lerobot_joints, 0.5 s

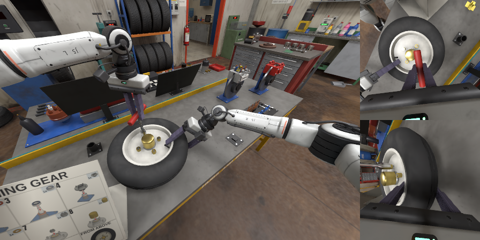R joints 73 29 -92 77 -61 51 24, 497 18 877, -9 70 -71, 9 -71 -70, 94. L joints 105 30 -96 80 -78 95 -145, 524 170 1046, -2 2 -100, 24 97 2, 21. Torso joints 392. Base. Head 0 43. Camera 153 0 1366, 73 0 -68, 0 -100 0
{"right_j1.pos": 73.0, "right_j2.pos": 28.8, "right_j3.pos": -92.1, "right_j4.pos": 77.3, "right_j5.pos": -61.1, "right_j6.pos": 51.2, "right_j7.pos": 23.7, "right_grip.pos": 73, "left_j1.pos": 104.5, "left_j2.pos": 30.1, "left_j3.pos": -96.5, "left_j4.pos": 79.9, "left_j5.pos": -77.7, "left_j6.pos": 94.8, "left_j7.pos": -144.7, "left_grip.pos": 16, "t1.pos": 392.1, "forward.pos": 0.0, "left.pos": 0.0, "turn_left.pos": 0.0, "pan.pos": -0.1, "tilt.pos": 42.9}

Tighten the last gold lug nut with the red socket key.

{"right_j1.pos": 73.0, "right_j2.pos": 28.9, "right_j3.pos": -92.1, "right_j4.pos": 77.4, "right_j5.pos": -61.1, "right_j6.pos": 51.1, "right_j7.pos": 23.7, "right_grip.pos": 66, "left_j1.pos": 103.1, "left_j2.pos": 30.3, "left_j3.pos": -96.5, "left_j4.pos": 80.7, "left_j5.pos": -78.9, "left_j6.pos": 93.8, "left_j7.pos": -150.0, "left_grip.pos": 0, "t1.pos": 392.1, "forward.pos": 0.0, "left.pos": 0.0, "turn_left.pos": 0.0, "pan.pos": -0.1, "tilt.pos": 42.9}
